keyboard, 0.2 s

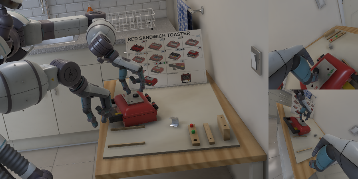R -192 576 1249, 0 100 0, 75 0 66, 7, tips 22 39 153, 24 78 155, 8 54 93. L -69 619 1638, 6 100 0, -100 6 1, 20, tips 22 -30 153, 22 -86 155, 9 -54 93. Base. Camera 754, -4 35 93, 99 11 0

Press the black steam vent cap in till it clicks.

L> x1 thumb 0 -2 0 index 0 3 0
